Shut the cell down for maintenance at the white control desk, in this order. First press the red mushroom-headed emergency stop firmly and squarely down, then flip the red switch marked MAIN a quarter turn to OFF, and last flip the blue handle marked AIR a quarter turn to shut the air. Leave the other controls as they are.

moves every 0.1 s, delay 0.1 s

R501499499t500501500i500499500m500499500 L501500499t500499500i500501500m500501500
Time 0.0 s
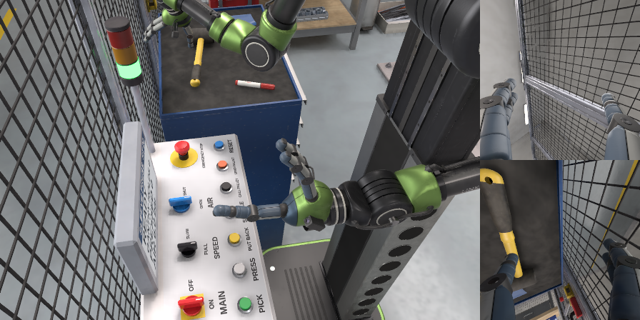C548 R445660532462588529408467481126t500425646i512574647m488574647e520629469 L507603335423437489438578491126t500575646i512426647m488426647e641595354

R503497498501500502500t500509500i500491500m500491500 L500501498502500499500t500491500i500509500m500509500
R507494495501501506500t500512500i500488500m500488500 L498503497505500497500t500488500i500512500m500512500
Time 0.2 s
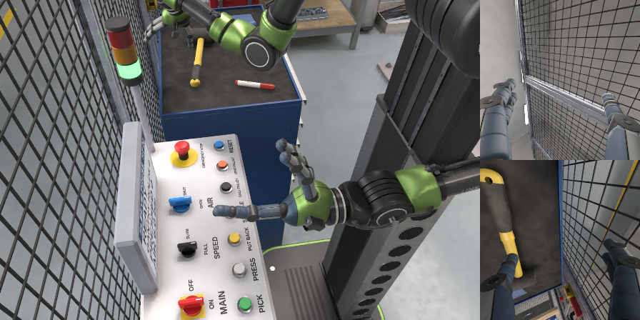C548 R445660532462588529408466481126t500427646i512571647m488571647e520629469 L506603335423438489438578492126t500573646i512429647m488429647e641595354

R512490489502502512500t500511500i500489500m500489500 L495507495509501494500t500489500i500511500m500511500
R516485483502503517500t500510499i500490499m500490499 L493511493512500491500t500490499i500510499m500510499
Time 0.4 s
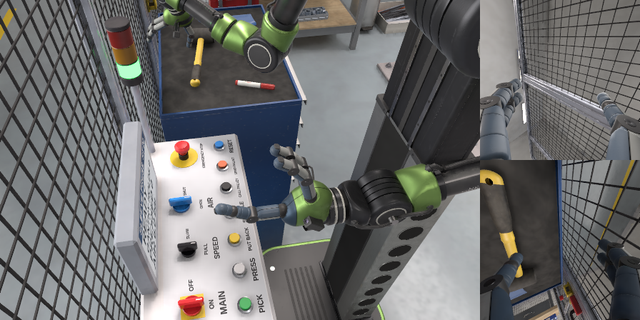C548 R446659531457585531410461481109t500436646i512562647m488562647e524631467 L505604334421440486440580495109t500564646i512438647m488438647e641595353

R518481476501504520500t500511500i500489500m500489500 L491513491515500489500t500489500i500511500m500511500
R518478470499505522500t500511500i500489500m500489500 L490515490517500489500t500489500i500511500m500511500
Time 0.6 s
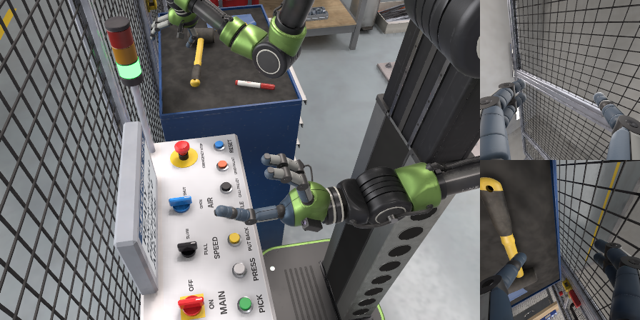C548 R449656527448579533414451483098t500442646i512557647m488557647e531633463 L504607333417447482446584502098t500558646i512443647m488443647e641595352

R515479465497507522500t500512500i500488500m500488500 L490516491518500489500t500488500i500512500m500512500
R513481461495508521500t500511500i500489500m500489500 L490518492518499490500t500489500i500511500m500511500
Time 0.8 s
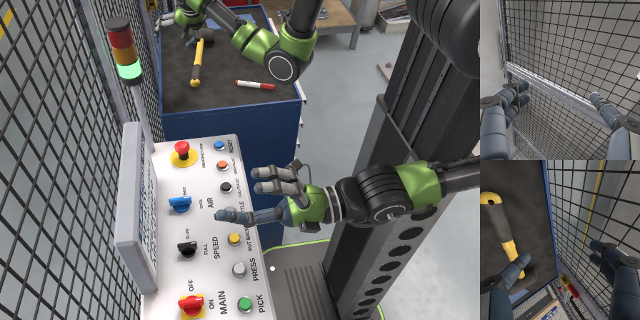C548 R451652521439572534421440486085t500449646i512550647m488550647e539635458 L502610331414455476451587511084t500551646i512450647m488450647e640596352

R509484457492509519500t500511500i500489500m500489500 L490519492519499490500t500489500i500511500m500511500
R507488455489509517500t500511500i500488500m500488500 L490519493520498491500t500488500i500512500m500512500
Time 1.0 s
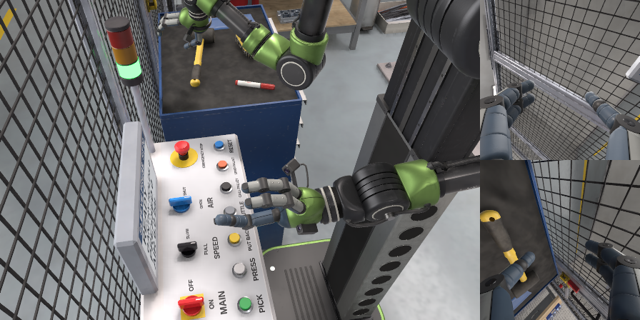C548 R453649514433566535428431493071t500455646i512544647m488544647e545635454 L500613329412463471456588521071t500545646i512456647m488456647e640597352

R505493455486510515500t500512500i500488500m500488500 L490520494520498492500t500488500i500512500m500512500
R503498454484510513500t500512500i500488500m500488500 L491521495520498493500t500488500i500512500m500512500
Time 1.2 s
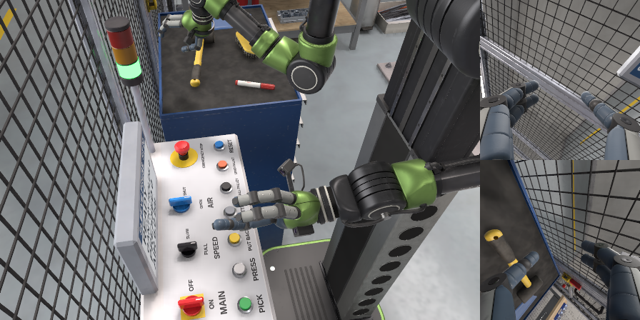C548 R454647506429562534435424503058t500462646i512537647m488537647e551635451 L498617328410471466460587531057t500538646i512463647m488463647e638598352

R502502454483511511500t500501500i500499500m500499500 L492522495520498494500t500499500i500501500m500501500
R502506455482511510500t500509498i500492499m500492499 L493523496520497494500t500490498i500508499m500508499
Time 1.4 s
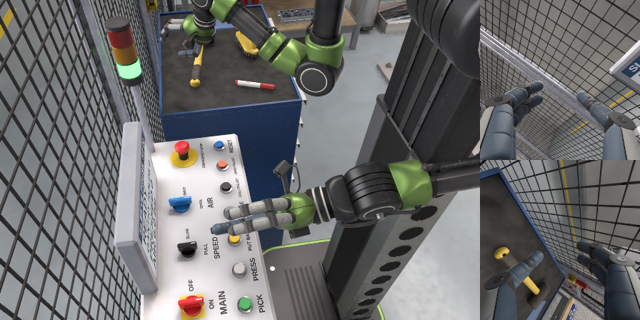C548 R454647498427560533441420514047t500467646i512532647m488532647e555635449 L497621327410479462463584540047t500532646i512468647m488468647e637600352

R502510456481511508500t500505500i500495500m500495500 L493524497520497495500t500495500i500505500m500505500
R502512456481511506500t500510498i500492499m500492499 L493525498521497495500t500490498i500508499m500508499
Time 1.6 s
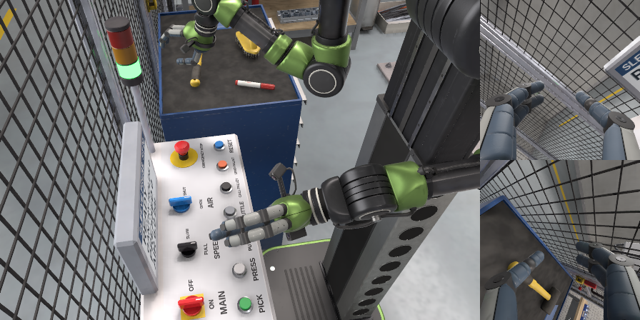C548 R454649491426559532447420527041t500471645i512529647m488529647e559635447 L495625326410487458465580550040t500529645i512471647m488471647e636602352

R502514456480511504500t500519494i500485496m500485496 L493525498521496496500t500481494i500515496m500515496
R503516457480511504500t500505499i500495499m500495499 L494526499521496496500t500495499i500504499m500504499
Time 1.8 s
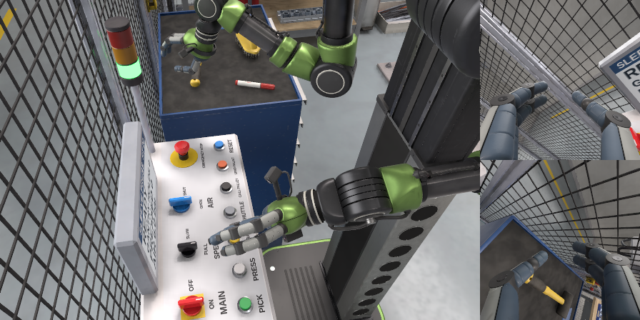C548 R454651483427561530452422540030t500477644i512524646m488524646e563634447 L494630326411495455466573559029t500523644i512476646m488476646e634604352

R504517458480511503500t500495502i500503501m500503501 L494527500520496496500t500505502i500497501m500497501
R505517458480511503500i500507502m500507502 L495527500520496497500i500493502m500493502
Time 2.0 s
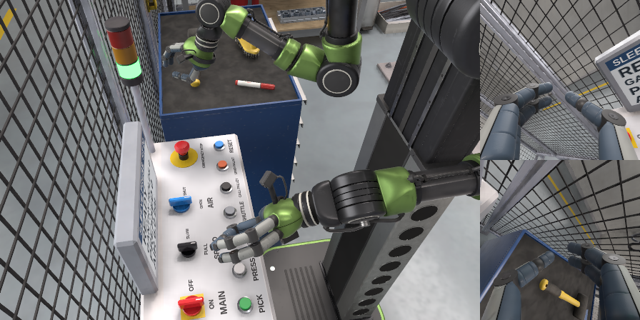C548 R455654475427563528457426552025t500480643i512521645m488521645e566633447 L493635326412502452466567566024t500520643i512479645m488479645e632605351

R505516459480511503500t500493502 L495527500520496497500
R506516460479511504500 L495527501521495496500
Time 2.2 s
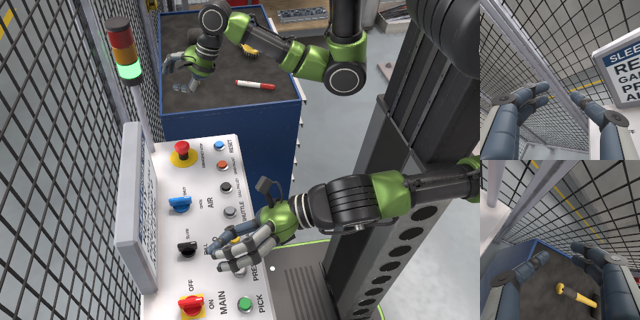C548 R456657468428565526462432563035t500473645i512525646m488525646e570633447 L492640326413510451465559573035t500527646i512474646m488474646e631607352

R506514462479510504500 L495527501521495496500
R507513463479510504500 L495527502521495496500
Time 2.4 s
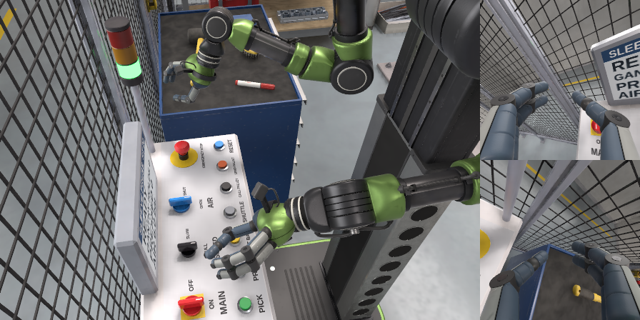C548 R457660461428566522468440573036t500473645i512526646m488526646e574632448 L491645326415518450464550579036t500527646i512474646m488474646e629609352

R507511464479509504500 L496527501520495496500
R508509465479509505500 L495527502520495495500
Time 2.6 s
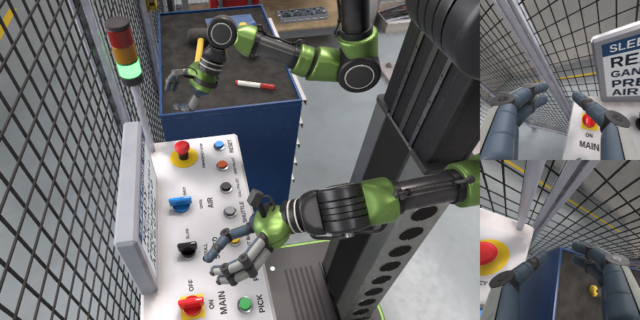C548 R458662455428567519474449582036t500473645i512526646m488526646e578631448 L491650326417526450463541583036t500527646i512474646m488474646e627611353

R509508466479509505500 L495527502520495495500
R509507467479509505500 L495526503520495495500
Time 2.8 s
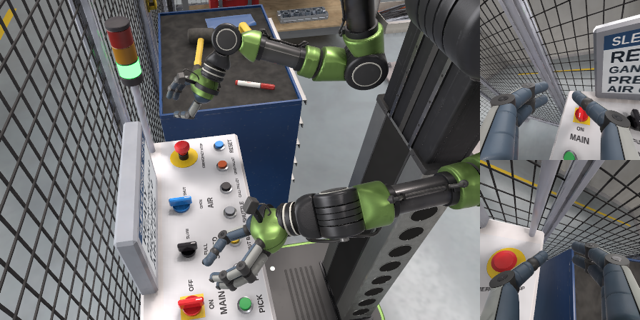C548 R459663449427567515481459589036t500473645i512526646m488526646e582629449 L490655326420535451461532586036t500527646i512474646m488474646e624613354

R510506469479509505500 L495526503520495495500
R511506471479509505500 L494525503520494495500
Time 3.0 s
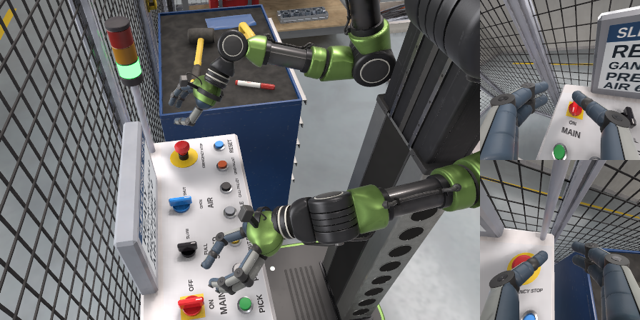C548 R461664443426566511487470594036t500473645i512526646m488526646e586628450 L489659327423543453459523588036t500527646i512474646m488474646e622614355

R512506473480509505500 L494525503519495495500
R513507476480508504500 L494524503518495496500
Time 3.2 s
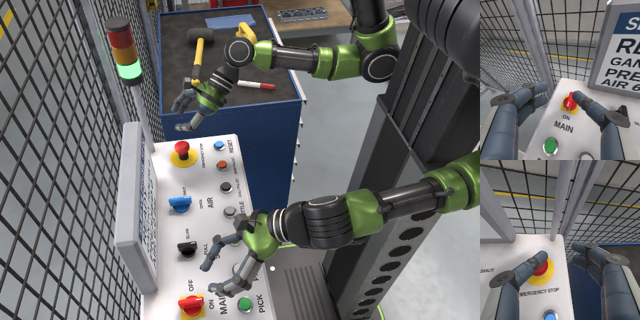C548 R463665438424565507493481598036t500473645i512526646m488526646e590626452 L488664328426550456457513589036t500527646i512474646m488474646e619616356

R512507480483507503500 L496520502516496497500
R511507486487506502500 L497515502512496497500
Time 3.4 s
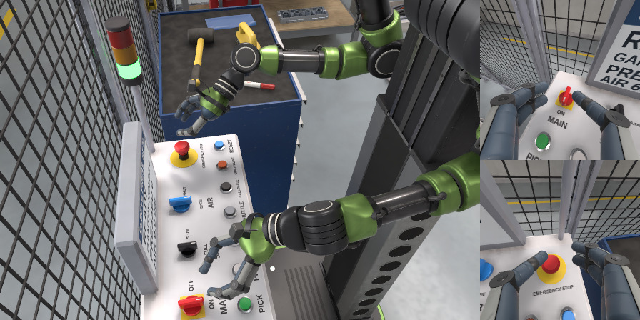C548 R465666434423564503498492600036t500473645i512526646m488526646e593624454 L487668328428556460455505589036t500527646i512474646m488474646e617618357

R507506491492504502500 L498510501508497498500
R504503496495502501500
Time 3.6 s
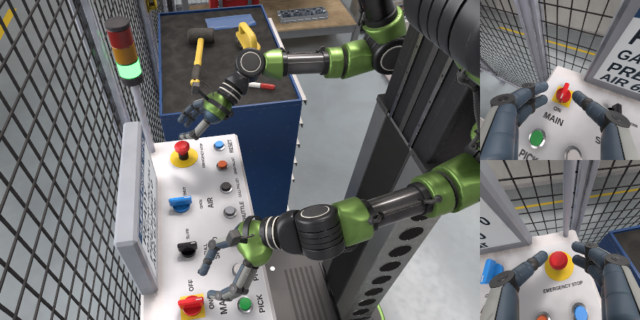C548 R466668432423563502501498600036t500473645i512526646m488526646e595623456 L487670328430560461453501588036t500527646i512474646m488474646e616619357

hold
hold
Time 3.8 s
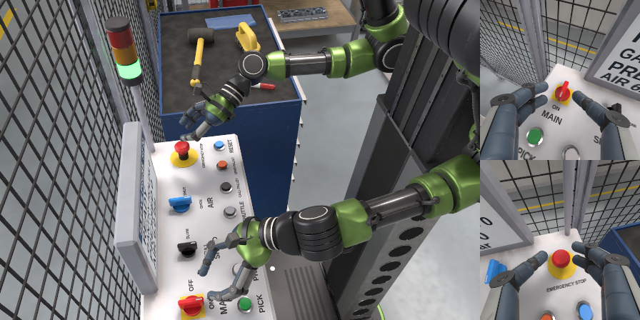C548 R467668432422563501502500600036t500473645i512526646m488526646e595623456 L487671328430560462452500588036t500527646i512474646m488474646e615619357

hold
R495501493 L497503499
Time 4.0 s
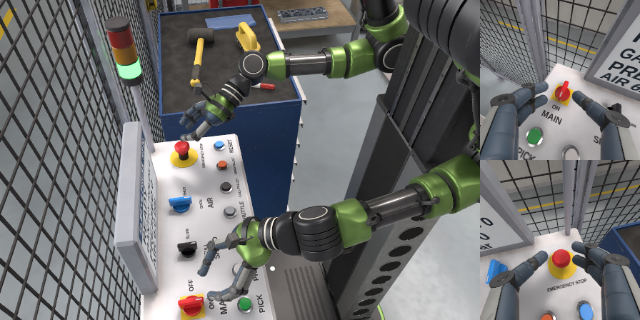C548 R467668432422563501502500600036t500473645i512526646m488526646e595623456 L487671328430560462452500588036t500527646i512474646m488474646e615619357

R490502486 L494506497
R486507482 L492509496
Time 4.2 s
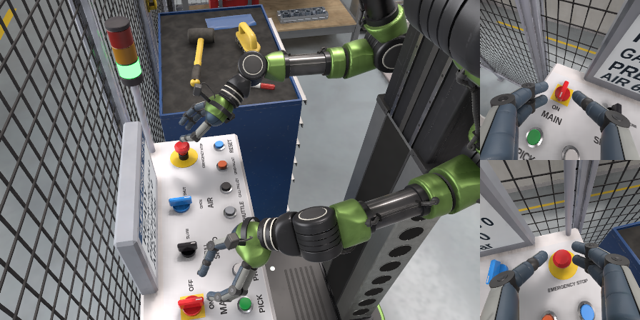C548 R465668430422563501502500600036t500473645i512526646m488526646e594624458 L486671328430560462452500588036t500527646i512474646m488474646e614619357

R485511482 L491511496
R490515487 L490512496500501500500
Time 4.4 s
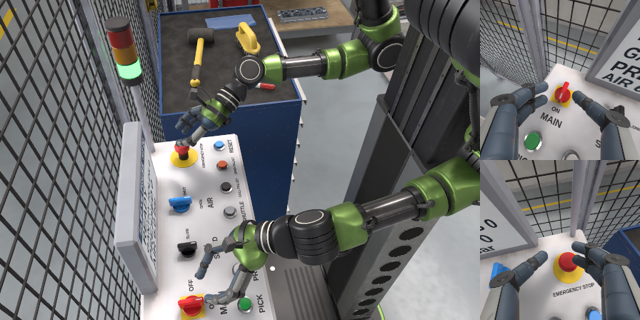C548 R463670427422563501502500600036t500473645i512526646m488526646e590625460 L485673327430560462452500588036t500527646i512474646m488474646e613621357

R495515493 L490513496
R499515497 L491513496
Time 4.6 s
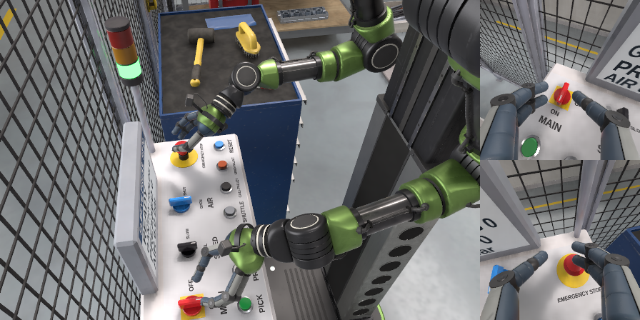C548 R461673425422563501502500600036t500473645i512526646m488526646e588626461 L483676327430560462453500588036t500527646i512474646m488474646e610622357

R500514499 L492513497
R500513500 L493513497
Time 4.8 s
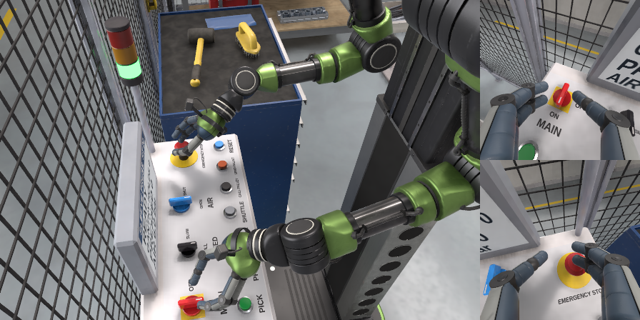C548 R461675425422563501502500600036t500473645i512526646m488526646e588626461 L481678326429560463453500588036t500527646i512474646m488474646e608623357

R500513500 L494514498
R501515500 L494512499
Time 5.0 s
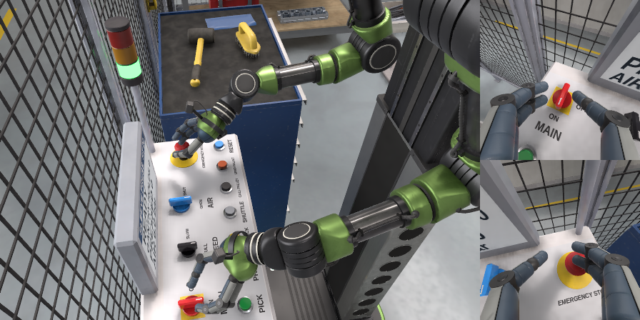C548 R461677425422563501502500600036t500473645i512526646m488526646e587626461 L480680326429560463453500588036t500527646i512474646m488474646e607624356

R500515500m500501501 L495510499
R500510500m500501501
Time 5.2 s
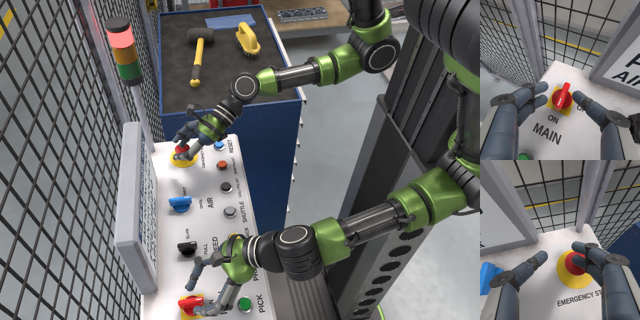C548 R461679425422563501502500600036t500473645i512526646m488526645e587627461 L479682326429560463453500588036t500527646i512474646m488474646e606625356

hold
R501508500500500499500m500502502
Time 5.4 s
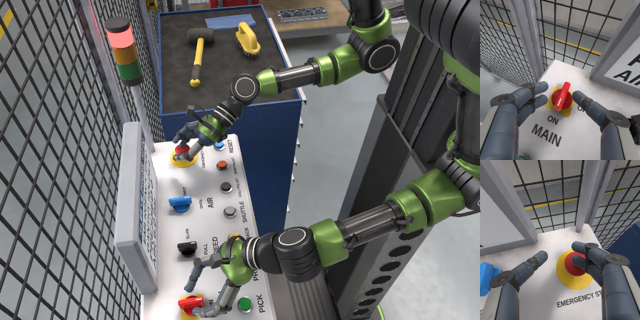C548 R461679425422562502502500600036t500473645i512526646m488525645e587627461 L479683325429560463453500588036t500527646i512474646m488474646e605625356

hold
hold
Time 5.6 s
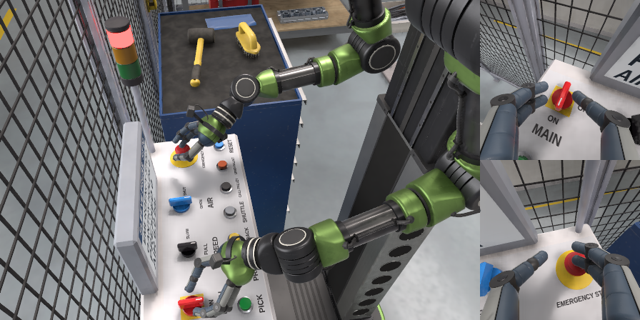C548 R461679425421562502502499600036t500473645i512526646m488525645e587627461 L479683325429560463453500588036t500527646i512474646m488474646e605625356

Rm500503502
Rm500504503
hold
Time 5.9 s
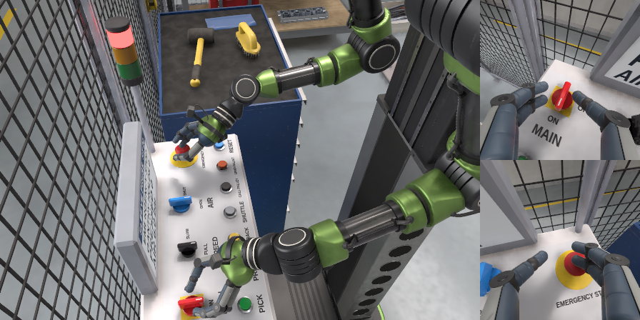C548 R461679425421562503502498600036t500473645i512526646m488525646e587627461 L479683325429560463453500588036t500527646i512474646m488474646e605625356

L498500501
Rm500505503
hold
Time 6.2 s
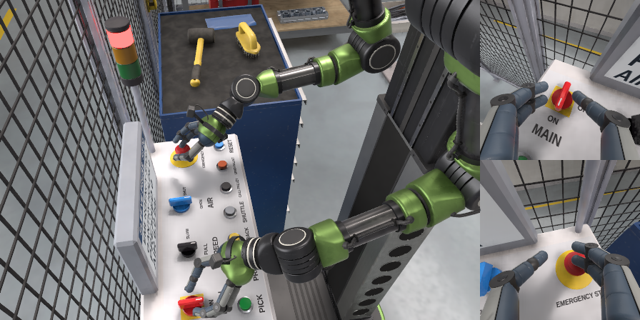C548 R461679425421562503502498600036t500473645i512526646m488525646e587627461 L479683325429560463453500588036t500527646i512474646m488474646e605625355

Rm500506503
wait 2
R502492497m500507503 L496503505
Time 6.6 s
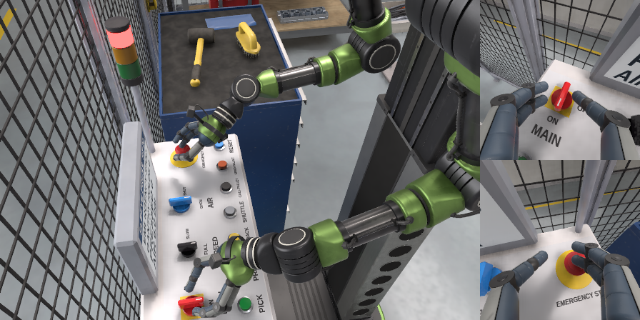C548 R461679425421562503502498600036t500473645i512526646m488525646e587627461 L479683325429560463453500588036t500527646i512474646m488474646e605625355

R506478492499500498500 L495506509
R511470483503502498500 L496505511
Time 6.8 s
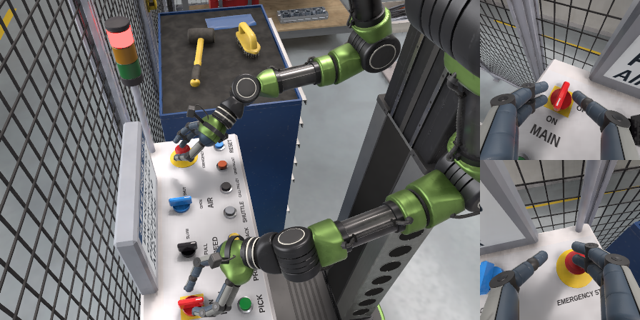C548 R462677424422563502502499600038t500473645i512526646m488530649e588626462 L478684327430560463453500588036t500527646i512474646m488474646e605625354

R517469475508504499500m500498498 L500502510
R521474468511505500500m500496498 L502500509
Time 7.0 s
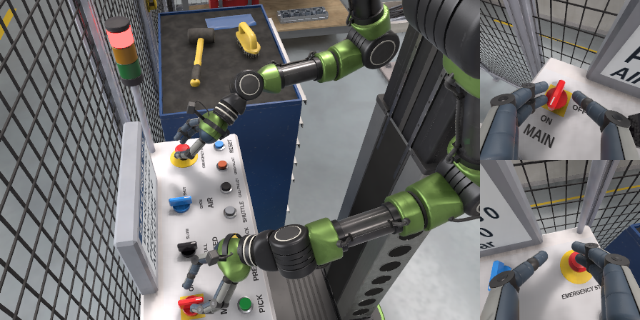C548 R465672420424564506504494600039t500473645i512526646m488531649e587626469 L477684329430560462453500588037t500527646i512474646m488473646e606625352

R523481463512506500500m500496498 L502500509
R523488459512506500500 L501500509
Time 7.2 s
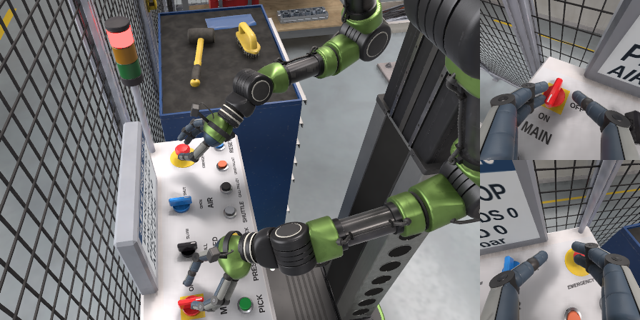C548 R469668414424564513506487599037t500473645i512526646m488528647e580626476 L478684330429560462453500588038t500527646i512474646m488470647e606625351

R522496456513507500500 L499501510m500505499
R522509451515508500500 L498501511m500508499
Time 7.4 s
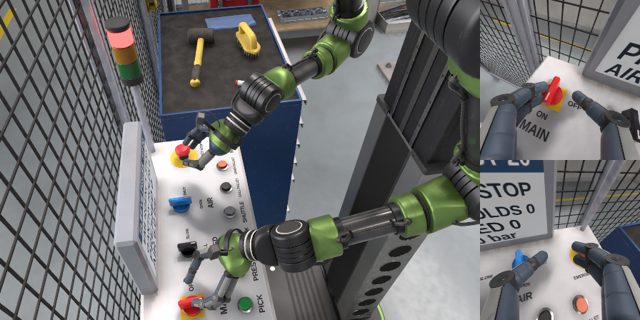C548 R472667407425562521509479597037t500473645i512526646m488527647e570629479 L478684331429560462453500588040t500527646i512474646m488466648e607625349

R517521449516509500500 L496501511m500510498
R507534455516509500500 L494500510m500512498
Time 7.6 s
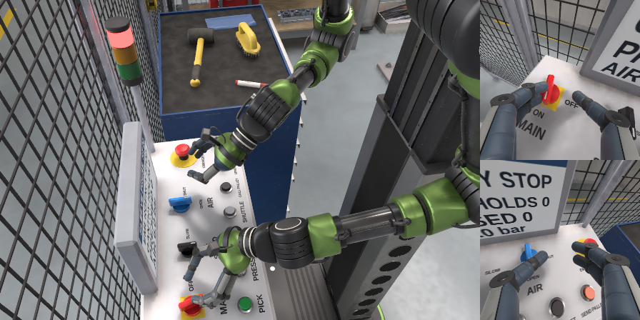C548 R476670398426560531514470594037t500473645i512526646m488527647e560632474 L477684333430560462453500588040t500527646i512474646m488467648e607625347

R497540466514508499500 L491500509m500512498
R490537480509505499500 L490500506m500512498
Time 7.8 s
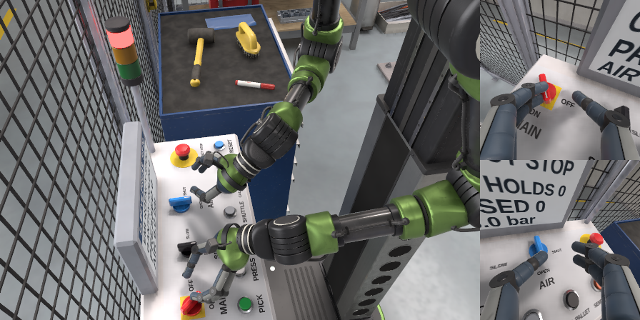C548 R476677391428556540519461590037t500473645i512526646m488527647e554634464 L476684334430560462453500588039t500527646i512474646m488469647e606625345

R489527491 L490500504m500512498
R493516498 L491499503m500512498
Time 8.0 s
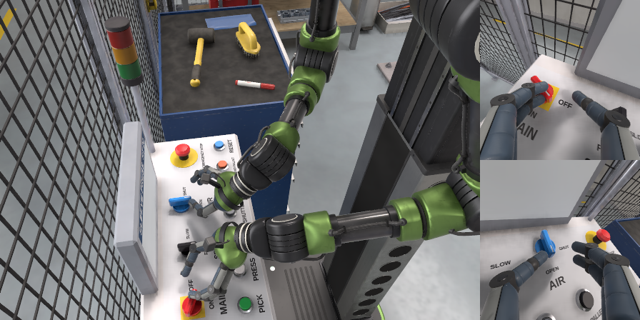C548 R474682389429555544521458588037t500473645i512526646m488527647e552635459 L476685335430561462453500588038t500527646i512474646m488470647e605626344

R496507501 Lm500512498
hold
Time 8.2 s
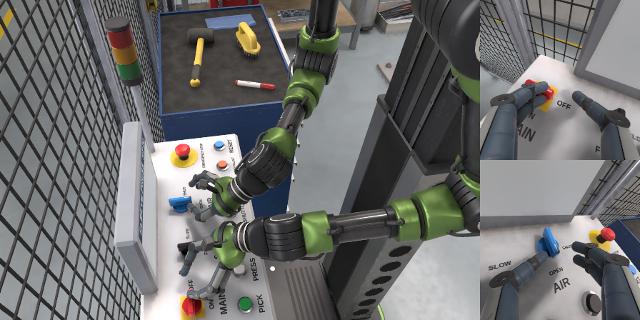C548 R473684389429555544521458588037t500473645i512526646m488527647e551635458 L475685335430561462452500588038t500527646i512474646m488471647e605626344

Lm500512498
Lm500513498
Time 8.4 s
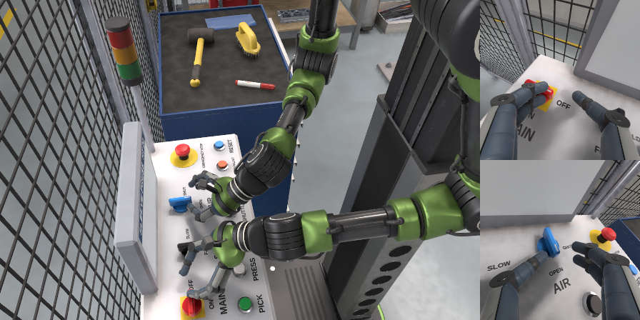C548 R473684389429555543521458588037t500473645i512526646m488527647e551635458 L475685335430561462452500588038t500527646i512474646m488471647e605626344

hold
Lm500514498
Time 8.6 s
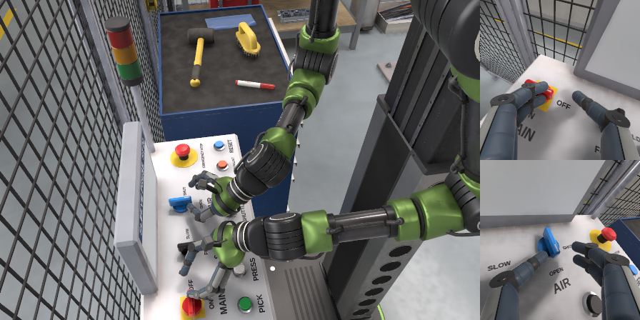C548 R473684389429555543521458588037t500473645i512526646m488527647e551635458 L475685335430561462452500588038t500527646i512474646m488471647e605626344

hold
R498501501 Lm500514498
Lm500515497
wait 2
R496502506 L505493501t500507500i500493500m500509498
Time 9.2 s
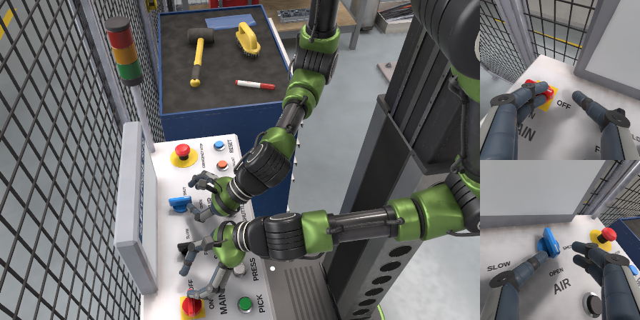C548 R473684389429555543521458588037t500473645i512526646m488527647e551635458 L475685335430561462452500588037t500527646i512474646m488472647e605626344

R495504511 L516484500t500515500i500485500m500498499
R495504516500497500500 L523469498t500522500i500478500m500484501
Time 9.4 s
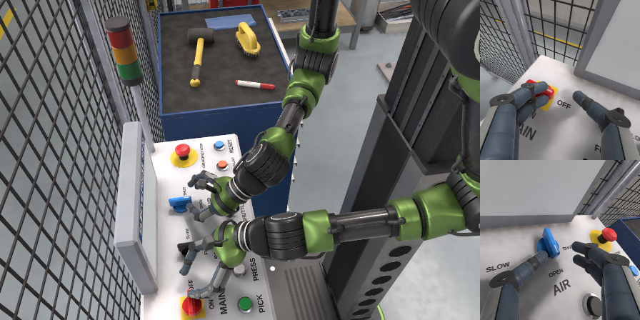C548 R472684390429556543521458588037t500473645i512526646m488527647e552635459 L477682335430560462453500588042t500533646i512469646m488478645e607625345

R497502518500494500500 L525456496m500475501
R498500518500489500500 L522445492500500500500m500479501
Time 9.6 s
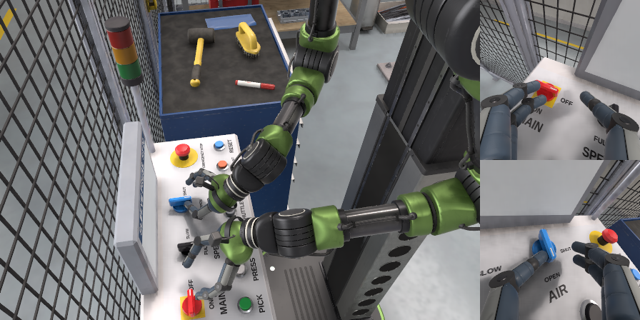C548 R471685393428556541518458589040t500470646i512526646m488527647e553635462 L481676334430561463453500588069t500546646i512456647m488464647e612622347

R497501521501485500500 L517440488500500499500
R495502522501481500500t500506500 L511441485
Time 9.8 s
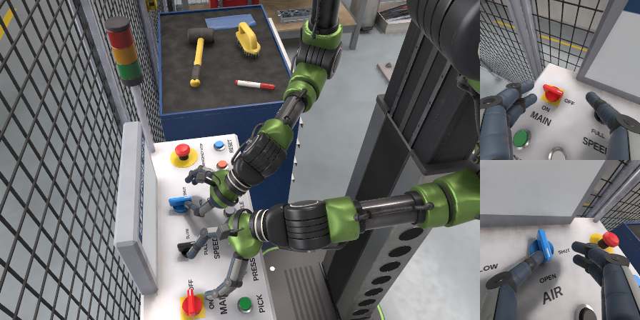C548 R471684394424556534510459590045t500464646i512526646m488527647e556634466 L485666332430561463453500588080t500550646i512452646m488454647e616619351

R492503523501478500500t500510499 L506445485500500499500
R490504523501477500500t500515499 L502455488
